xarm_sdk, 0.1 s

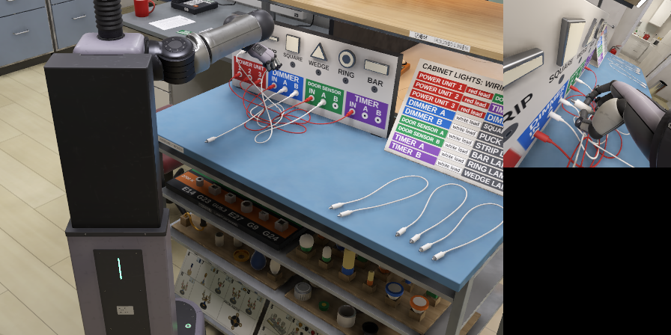R 512 -438 1002, 32 -32 -89, -71 -71 1, 2, tips 14 28 90, 17 48 91, 5 38 52, -9 37 46. Base. Camera -1421 -322 1796, 85 -2 -52, -2 -100 1
arm.set_servo_cartesian([512.3, -438.5, 1001.7, 179.6, -27.0, -44.9])
arm.set_gripper_position(21)
arm.move_thumb(14.4, 28.4, 89.6)
arm.move_index(17.3, 47.6, 91.4)
arm.move_middle(5.0, 38.5, 52.0)
arm.move_ring(-8.7, 36.9, 45.9)
base.move(0.0, 0.0, 0.0)

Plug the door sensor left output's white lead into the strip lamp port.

arm.set_servo_cartesian([554.7, -403.5, 1004.5, 180.2, -26.9, -41.1])
arm.set_gripper_position(0)
arm.move_thumb(17.1, 37.1, 86.1)
arm.move_index(17.5, 39.3, 86.0)
arm.move_middle(5.0, 38.5, 51.9)
arm.move_ring(-8.7, 37.1, 45.7)
base.move(0.1, 0.1, 0.0)
